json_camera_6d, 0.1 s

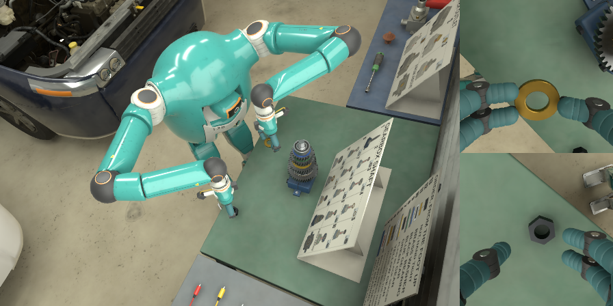R 2 180 1174, 19 57 80, -24 -77 60, 48, tips 0 -33 146, 12 32 147, -12 32 147. L 140 -37 1214, 19 56 80, 40 71 -59, 32, tips 0 26 130, 12 -22 131, -12 -23 131. Base. Camera 1907, -19 -57 -80
{"right": {"position": [0.002, 0.180, 1.174], "rotation": [-0.952, 0.306, 0.013, -0.238, -0.765, 0.598], "gripper": 0.048, "thumb": [0.000, -0.033, 0.146], "index": [0.012, 0.032, 0.147], "middle": [-0.012, 0.032, 0.147]}, "left": {"position": [0.140, -0.037, 1.214], "rotation": [0.899, -0.428, 0.092, 0.396, 0.706, -0.587], "gripper": 0.032, "thumb": [0.000, 0.026, 0.130], "index": [0.012, -0.022, 0.131], "middle": [-0.012, -0.023, 0.131]}, "base": [0.000, 0.000, 0.000]}

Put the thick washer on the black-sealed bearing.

{"right": {"position": [0.002, 0.180, 1.174], "rotation": [-0.952, 0.306, 0.013, -0.238, -0.765, 0.598], "gripper": 0.048, "thumb": [0.000, -0.033, 0.146], "index": [0.012, 0.031, 0.146], "middle": [-0.012, 0.031, 0.146]}, "left": {"position": [0.142, -0.040, 1.161], "rotation": [0.899, -0.428, 0.091, 0.396, 0.706, -0.588], "gripper": 0.017, "thumb": [0.000, 0.020, 0.127], "index": [0.012, -0.018, 0.129], "middle": [-0.012, -0.018, 0.129]}, "base": [0.000, 0.000, 0.000]}
